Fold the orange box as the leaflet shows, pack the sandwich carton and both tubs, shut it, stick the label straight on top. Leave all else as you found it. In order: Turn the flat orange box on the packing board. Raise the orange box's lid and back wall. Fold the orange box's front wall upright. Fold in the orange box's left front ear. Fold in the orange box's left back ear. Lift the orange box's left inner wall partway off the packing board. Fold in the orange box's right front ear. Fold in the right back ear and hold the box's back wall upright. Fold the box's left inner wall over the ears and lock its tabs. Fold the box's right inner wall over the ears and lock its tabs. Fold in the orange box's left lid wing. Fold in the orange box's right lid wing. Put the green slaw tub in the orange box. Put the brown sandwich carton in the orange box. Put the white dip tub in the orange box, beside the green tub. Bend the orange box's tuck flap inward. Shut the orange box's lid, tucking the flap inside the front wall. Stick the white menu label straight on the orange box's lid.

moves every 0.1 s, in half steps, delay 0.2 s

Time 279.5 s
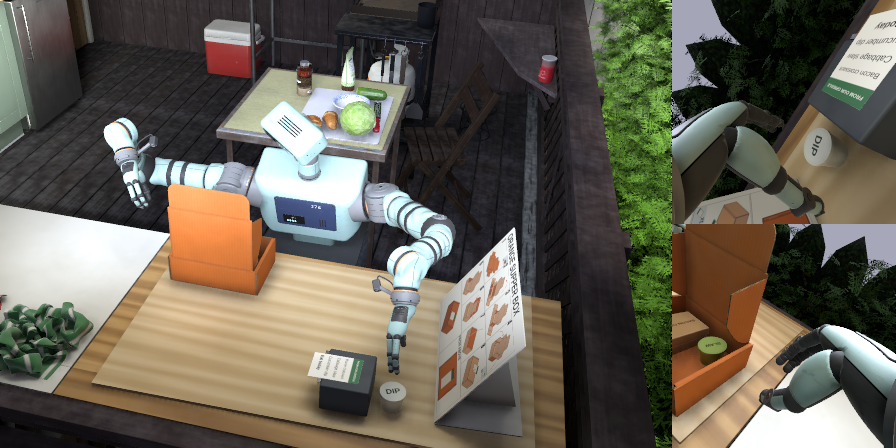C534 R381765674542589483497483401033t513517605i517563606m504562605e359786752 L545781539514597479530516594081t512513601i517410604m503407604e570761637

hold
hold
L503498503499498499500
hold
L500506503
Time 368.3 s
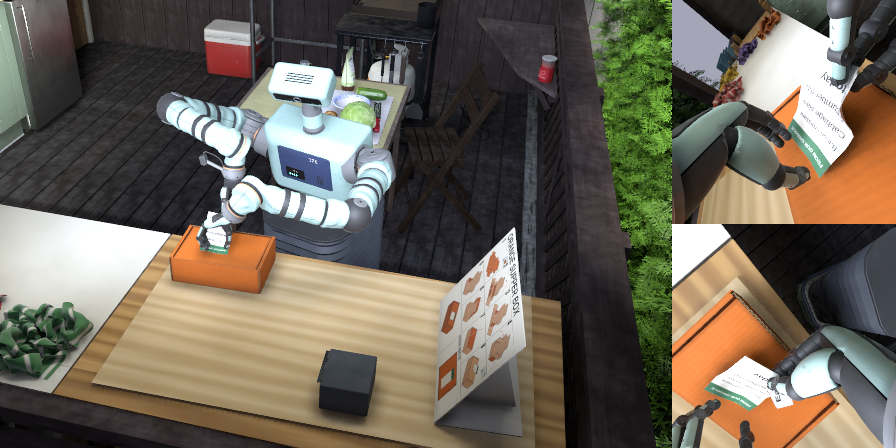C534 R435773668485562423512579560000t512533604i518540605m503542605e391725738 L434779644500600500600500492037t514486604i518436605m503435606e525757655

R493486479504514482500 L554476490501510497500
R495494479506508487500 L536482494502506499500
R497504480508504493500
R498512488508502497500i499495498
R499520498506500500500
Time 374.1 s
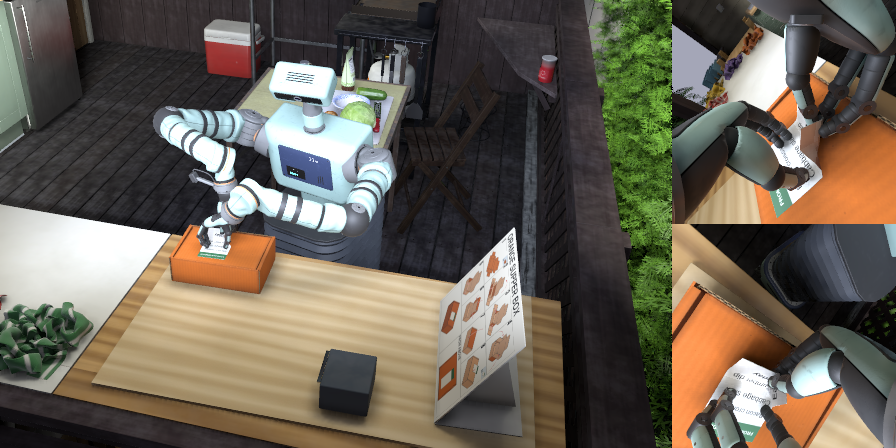C534 R434782664486571431544567560000t513534604i517542605m504543605e388735735 L431785653499600500598501481037t512486604i518436605m503436605e523762655

Ri499491496 L504506499
L509488497
L523474494
Rt502512495i499492497 L541476490
Rt501510496i499494498m500496498 L553488488
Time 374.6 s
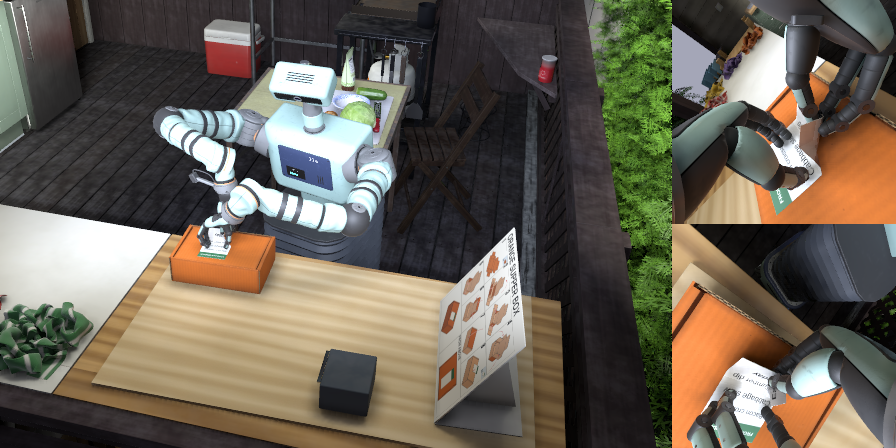C534 R434783664486571431544567560000t513534604i518541605m504543605e388736735 L431785652500600500598500481037t512485604i518435606m503435605e523762655

L556494485
L555498483
L554498483
L546502486
L525510493
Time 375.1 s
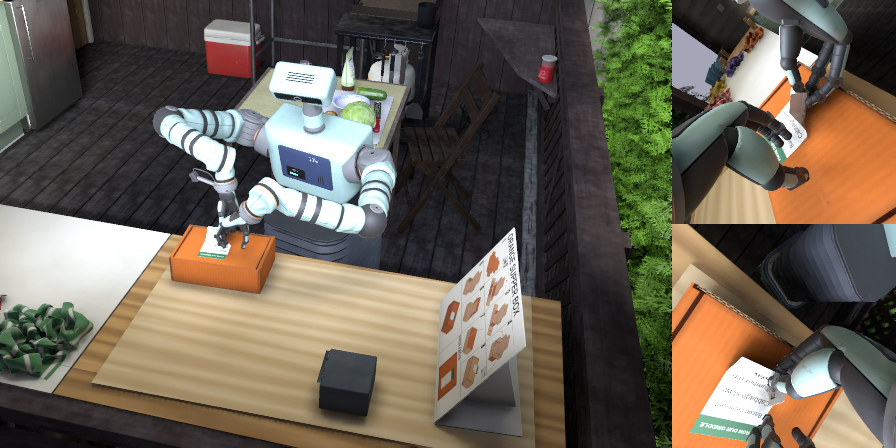C534 R434782664486571431544567560000t513534604i518541605m504542605e388735736 L446782647500600500598500482037t512485604i518436606m503435605e538762652

L506518500
L501522502
L501518502
L501514502
hold
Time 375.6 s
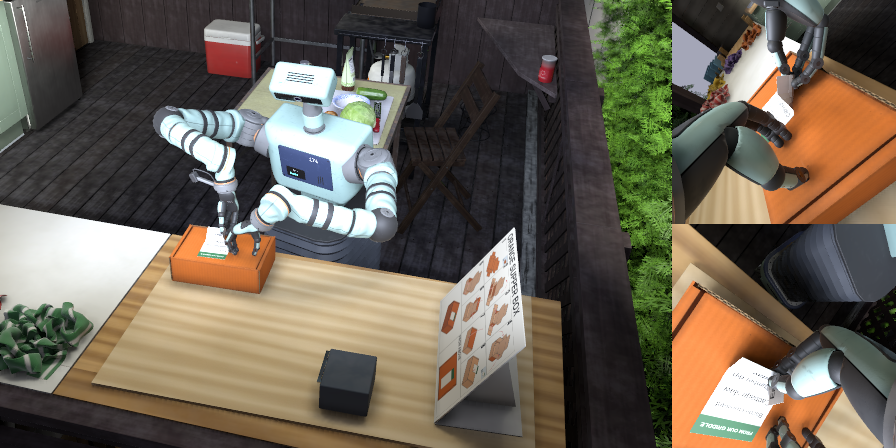C534 R435782664486571431544567560000t513534604i518541605m504542605e388735736 L451785646499600500598501481037t512485604i517436606m503435605e541764652

hold
Lm500500501
Lt502500501
hold
Li501500500
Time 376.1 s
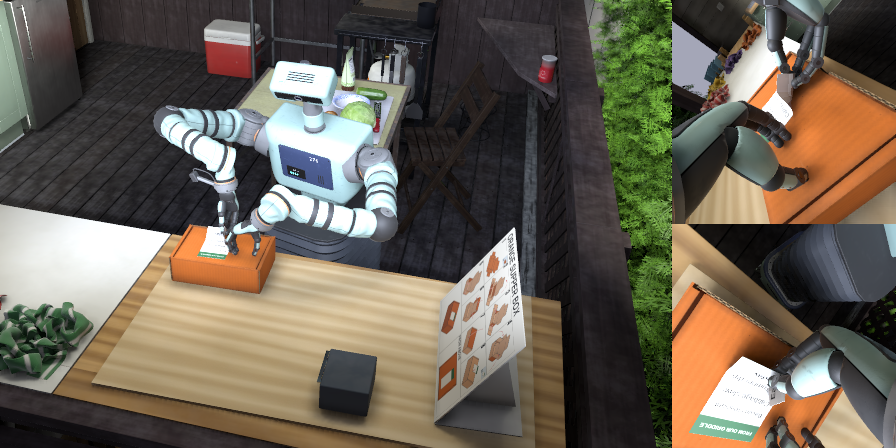C534 R435782665486571431544567560000t513534604i518541605m504542605e388735735 L451785646499600500598501482037t512486604i517436605m503436605e541764652

hold
R500496500t501506498i499496499m500498499
R499496498t500501500i500499500m500499500
R497494497t500499500i500501500m500501500 Lt503500500m501500501
R497494497t500499500i500502501m500502500
R497494497t500498500i500502501m500502500
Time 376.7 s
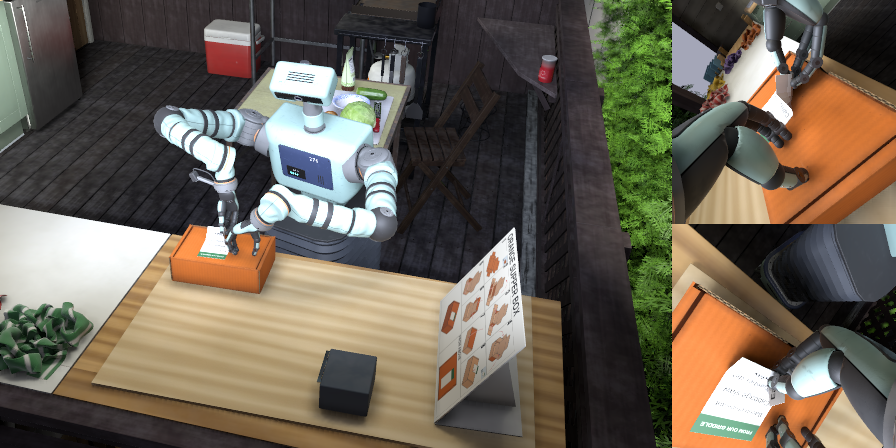C534 R434782664486571431544567560000t513533604i519542605m504543606e388735735 L451785646500600500598500481037t512485605i518436605m503436605e541764652

Rt500497500i500503501m500502500
Rt500492500i500510500m500508499
Rt500492500i500515498m500512499
Rt500495500i500515497m500511499
Ri499512497m500508499 Lm500499501
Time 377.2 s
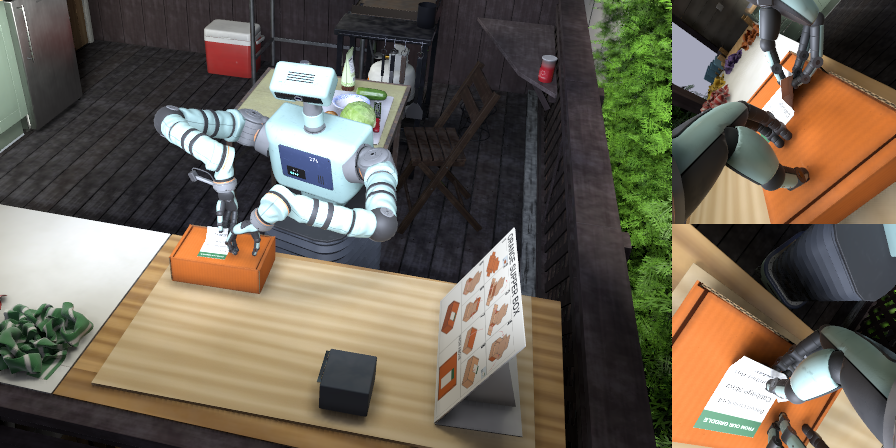C534 R434781664486571431544567560008t513528604i518548606m504550605e388735735 L451785646500600500598500481037t512486604i518436605m504436605e541764652

Rm499500500
Ri499503500m500497501
Ri499499501m500496501 Lt503499500
Ri499497501 Li499500499
Ri500496502
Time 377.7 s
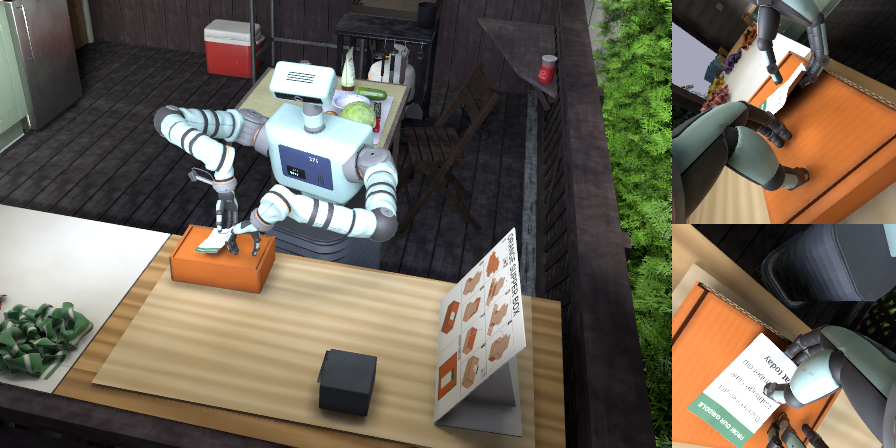C534 R434781664486571431544567560022t513524604i517562603m503556605e388735735 L451785646500600500598500481037t512486604i518436605m504436605e541764652

Ri500496502 Li499500500
Ri500496501 Li500500501m500498502
hold
Ri501497500 Lm499498502
hold
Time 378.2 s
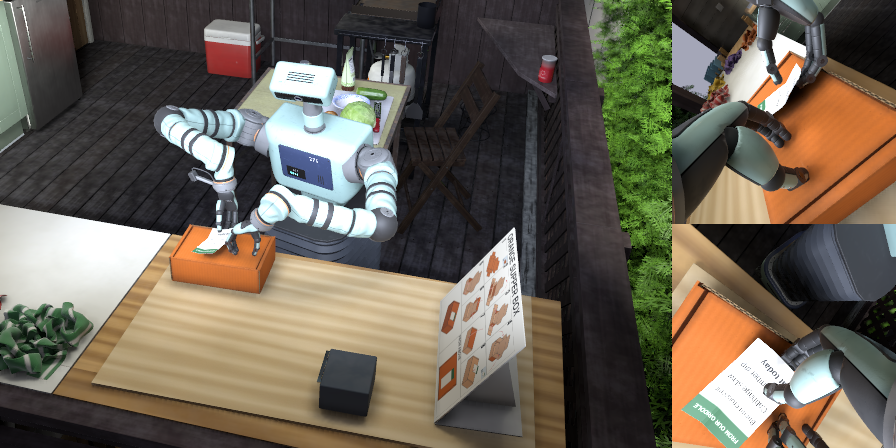C534 R434781664486571431544567560018t513524604i517556605m503555605e388735735 L451785646499600500598501481037t512486604i517436605m504436605e541764652

Lt504499501i501500500
hold
hold
R499498498506492506500 Lm500498501
R501498496511486513500
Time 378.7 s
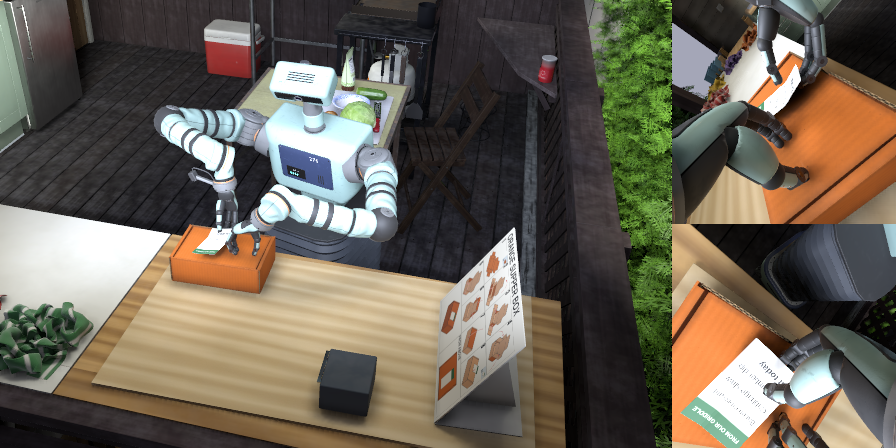C534 R434781664486571431544567560017t513524604i518554605m503555605e388735735 L451785646499600500598501481037t512485605i518436605m503436605e541764652

R501500496514484516500
R501498496514484516500
R501498497514486516500
R501498497514486516500i500501500 Lm500498501
R501500496514484516500
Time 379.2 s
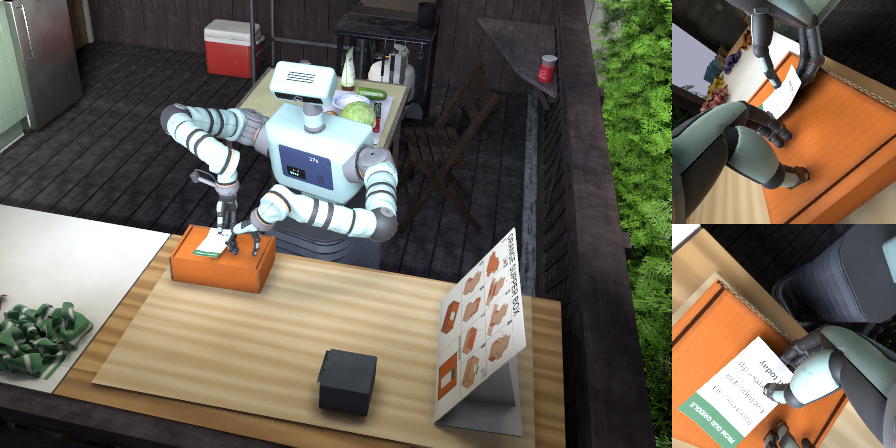C534 R434781663485577437527564572017t513524604i518554605m503555605e394732731 L451785646500600500598500481037t512485605i518436605m503436605e541764652

R501500496513486514500
R499498498507492508500 Lt504500500
R500498500
Lm500498501
Lt504500500
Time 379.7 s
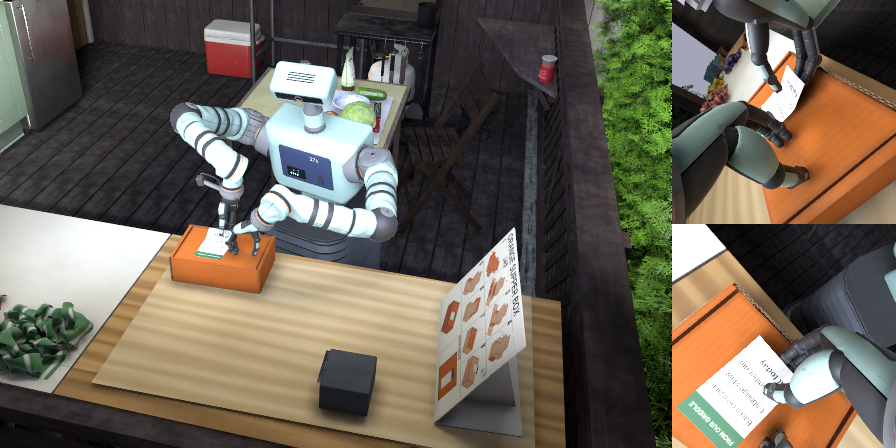C534 R434782662483581444512558580017t513525604i518555605m503555605e402728727 L451785646500600500598500481036t513485605i518436605m504436605e541764652

Li499500500
hold
R498498501 Lt504500500
R497500499 Li500499500
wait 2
Ri500499500
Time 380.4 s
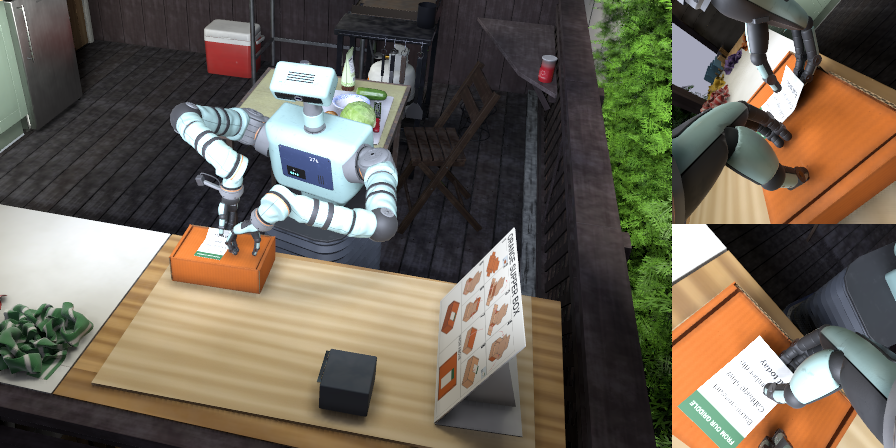C534 R434782662483581444512558580017t513525604i518555605m503555605e402728727 L451785646499600500598501481037t513485604i518436605m504436605e541764652

Lm499498502
R499498503501498502500 L498504501503504497500
R499498503501496502500 L496486501508514497500
R496498501500494500500 L487476505512522498500t500501500
R497498503499494498500i500501500 L471478508512526498500t497500500m500500499
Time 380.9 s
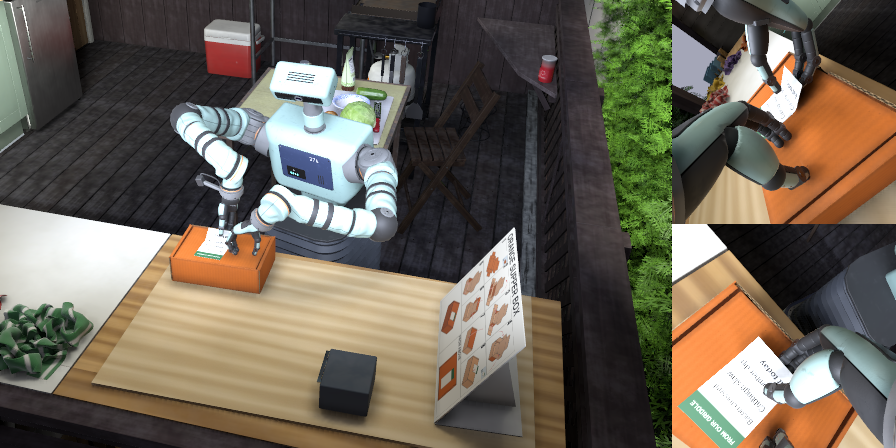C534 R434782662483581444510558581017t513525604i518554605m503555605e402728727 L451785646500600501598500478037t516485604i518436605m503436606e539764652

R498498505500494500500 L460488512511526496500m501502499
R498498505500494500500 L454496514509524497500m501502499
R497498503500494500500 L452498515510524499500t499500500
L451500513510524499500
L463500511508518497500
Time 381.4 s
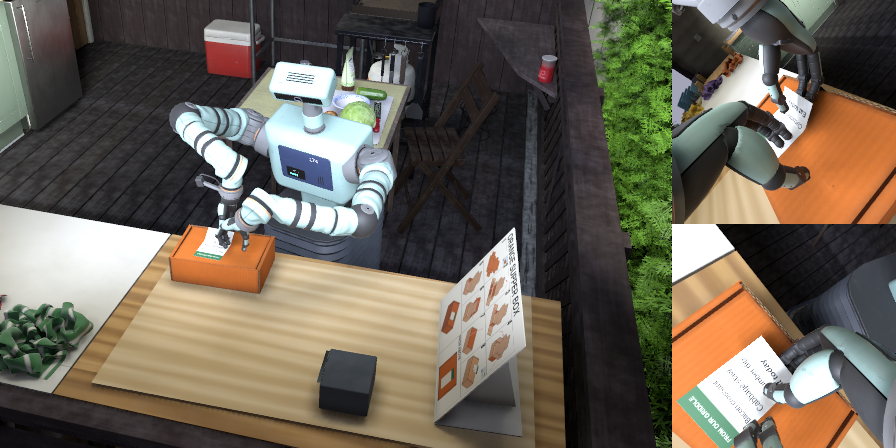C534 R434782662486581443506558581017t513525604i518554605m503555605e402728728 L443782647504599511591501458037t513485604i518435605m503435606e526762654

L484500508
R501498504i500501500 L498498505500502500500
hold
hold
hold
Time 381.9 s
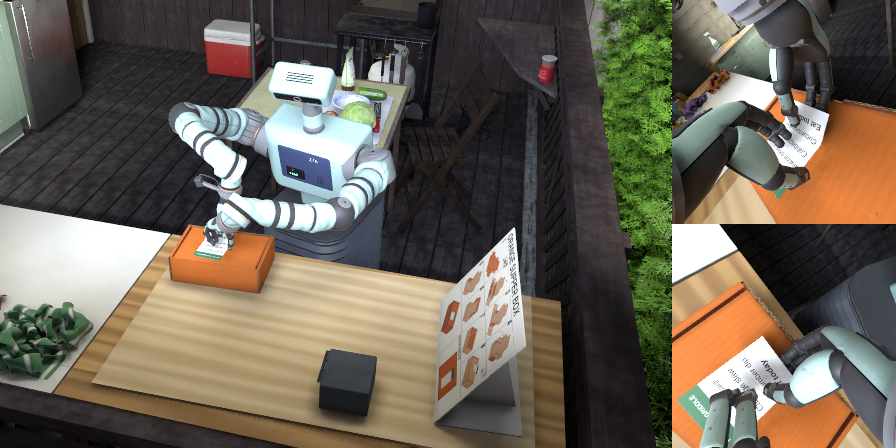C534 R433782662487581443505558581017t513525604i518554605m503555605e402728728 L435782649507598517584503446037t513485604i518435605m504436606e513760658

hold
R501498504 L504500501
hold
hold
hold
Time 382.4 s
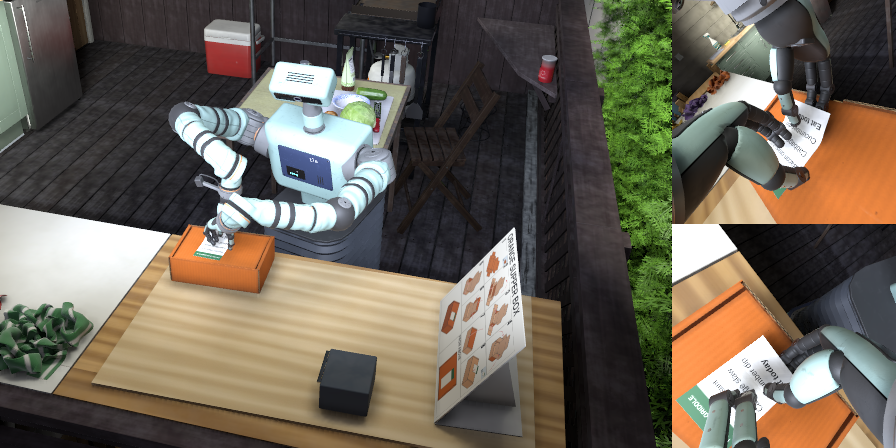C534 R433782662487581443505558581018t513525604i518555605m503555605e401728728 L435782649507598517584503446037t513485604i518435605m504436606e513760658

R505496513i500499500
R506494530
R504488554
R498478573
R479468573
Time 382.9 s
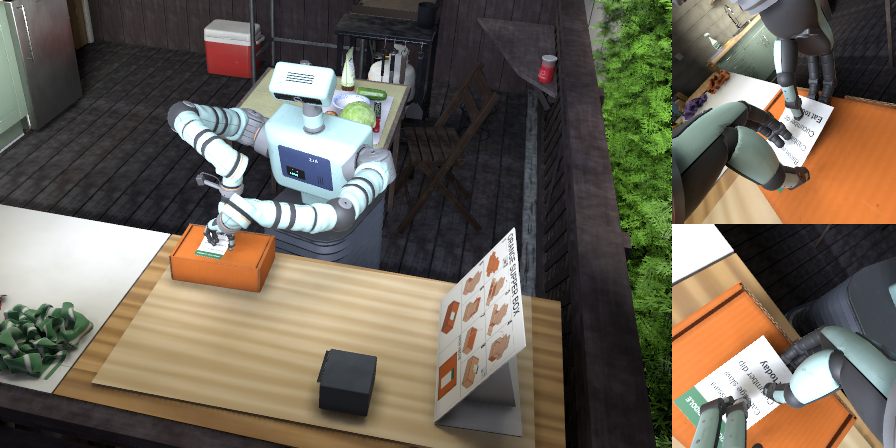C534 R434781666487581443505558581017t513525604i518554605m503555605e398726731 L436782649507598517584503446037t513485604i518435605m504436606e513760658

R459462565
R442466552
R428474542 L501500502
R421480536 L501508502
R420482532 L499516504
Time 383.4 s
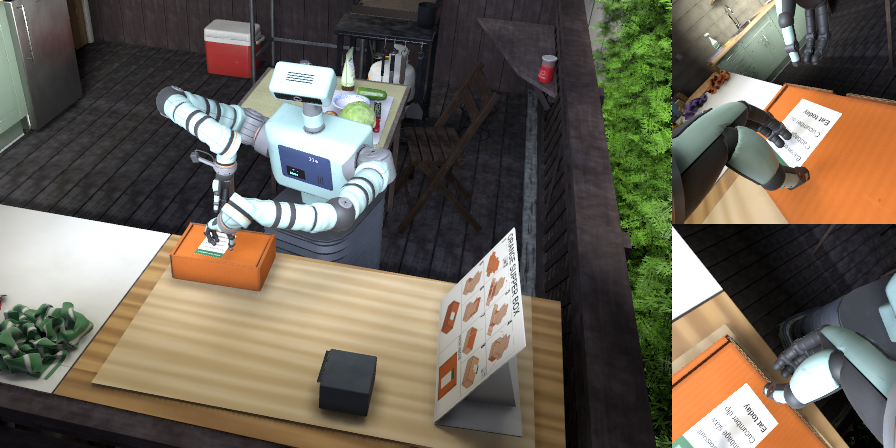C534 R424773683487581442505559581017t513525604i518554605m503555605e386722748 L436782649507598517584503446037t513485604i518435605m504436606e513760658

R422482531 L499518504500498500500
R422480531 L501516504
R419482530 L503516501
R425484528 Lm500498501
R455490516
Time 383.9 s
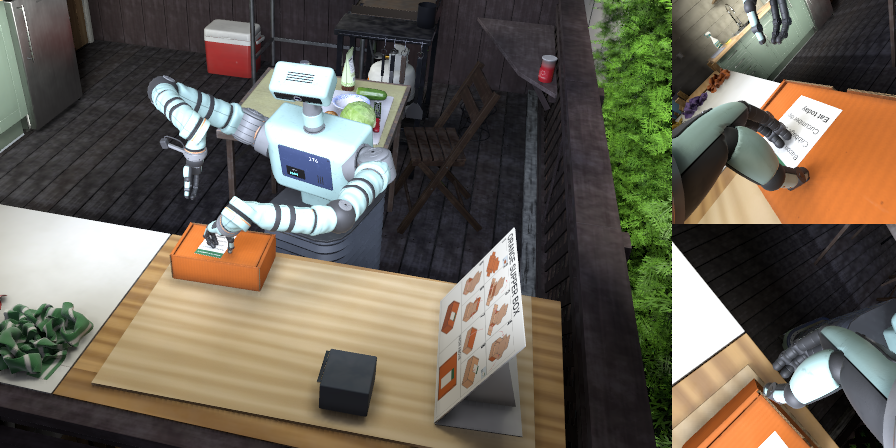C534 R404769691488581442505559581017t513525604i518554605m503555605e380722761 L435785649506598517585504447037t512486604i518435605m504437605e514762658

hold
hold
R501498497 Lm499497502
hold
L503516501500500500500t500500501m499497502
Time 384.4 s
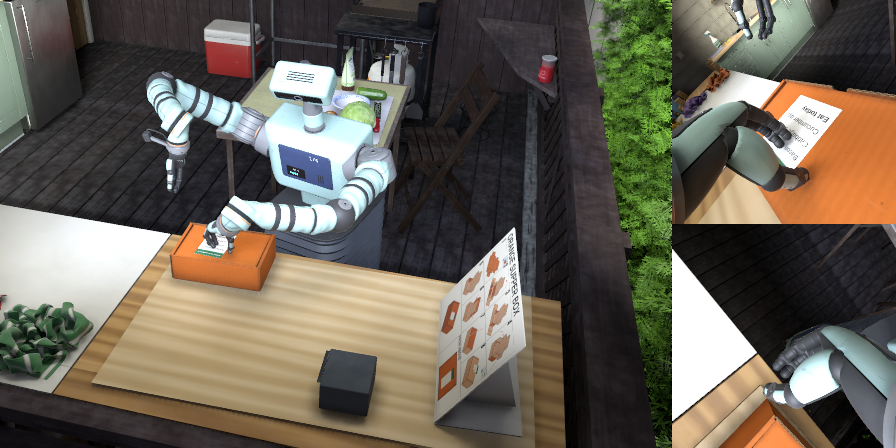C534 R394767695487581443505558581017t513525604i518554605m503555605e377723768 L435785649507598516585503447037t513486604i518435605m504437604e513762658

hold
L502516499
Lm500496502
Lt501500501
R501496497
R501496496 Lm499496502
hold
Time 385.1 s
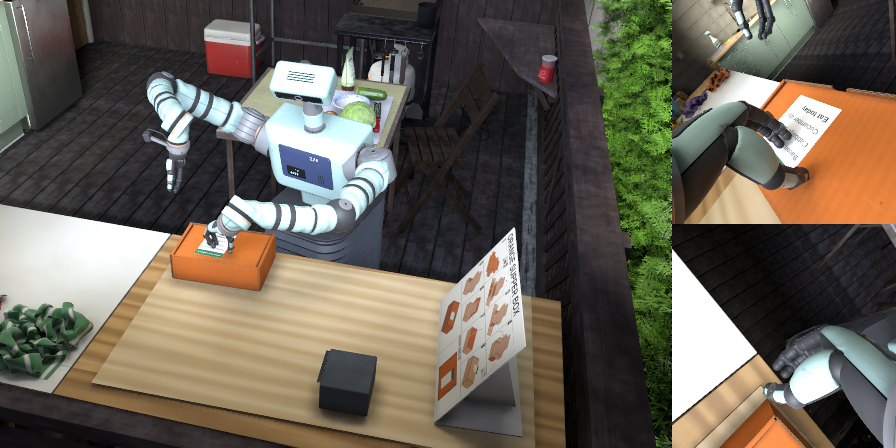C534 R394767695487581443505558581017t513525604i518554605m503555605e377723768 L435785649506599516585503447037t512485605i518435605m504437605e513762658

Lm499495502
Lt501501500
hold
L500508500498492501500
L501492502492480503500t501501500
L496482499488470502500m499494502
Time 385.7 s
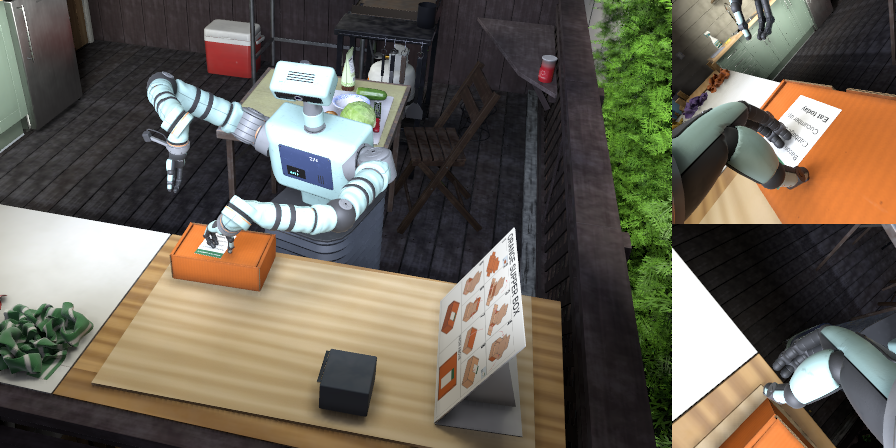C534 R394767694487581443505558581017t513525604i518554605m503555605e377723767 L435785649506599515586503449037t512485605i518435605m504437605e514762658

L485480501486468503500m500497501e520480495
L477484502484468503500m500502499
L470490500484466503500t499500500i500501500m501504498
L474502498489474504500
L487514498
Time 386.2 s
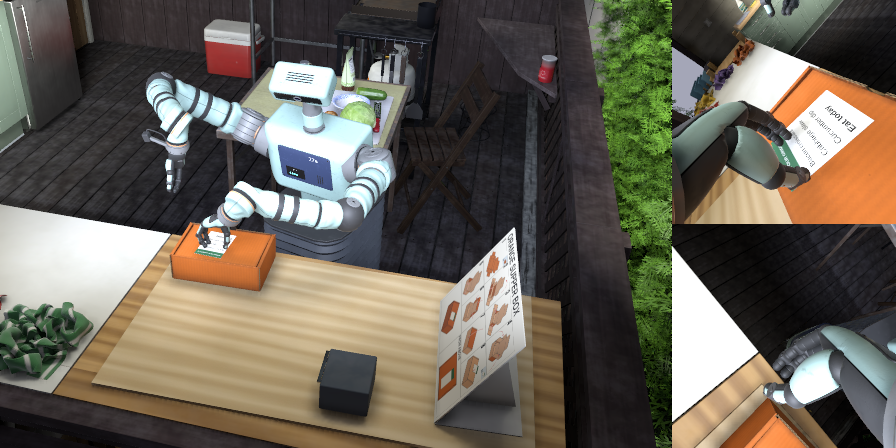C534 R394767694487581443505558581017t513525604i518554605m503555605e377722768 L429782648501600503597499477039t513486605i518436605m503434606e519758656

L497522499m500501500
L503522501
L505516502
Lt501499500
L504504505500500500500t502500500
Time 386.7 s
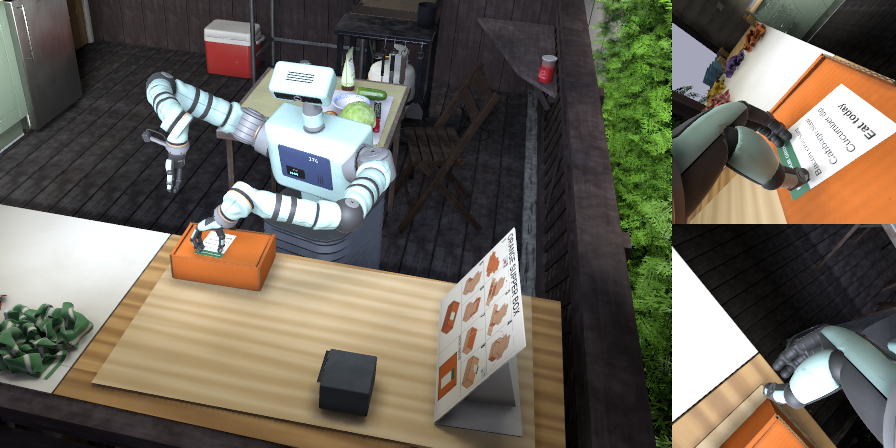C534 R394767694487581443505558581017t513525604i518554605m503555605e377722768 L427785648500600500598500481037t512486605i518436605m503436605e519760656

L505484513
L510476528t503500500
L516482547t501500500
L516498547
L509512525t499500500
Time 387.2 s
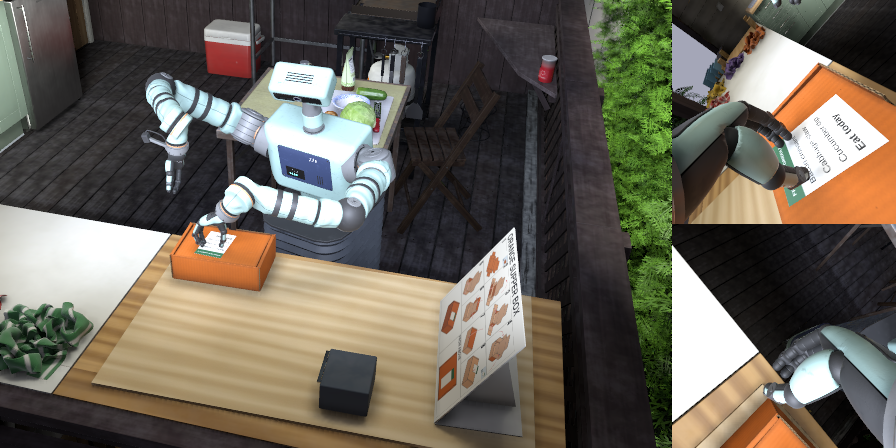C534 R393768694487581443505558581017t513525604i518554605m503555605e377723767 L428783652500600500598500482037t513485605i518436605m504436605e520758656

L502520506
L502522499
L502516499
hold
L504504499
